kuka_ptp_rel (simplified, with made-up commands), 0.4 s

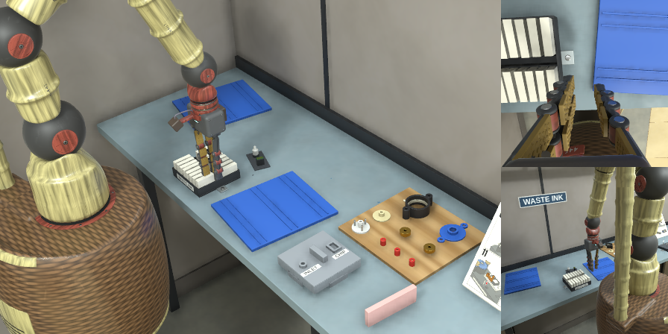R joints 13 -8 46 117 2 24 -4, 376 -77 96, 1 1 -100, -21 -98 -1, 25. Torso joints 250. Base. Camera -620 -1279 1171, 56 60 -57, 68 -72 -9

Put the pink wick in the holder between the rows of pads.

PTP_REL {A1 15.04, A2 2.82, A3 -1.12, A4 -3.73, A5 -0.71, A6 2.05, A7 -13.79}
GRIP(43.9)
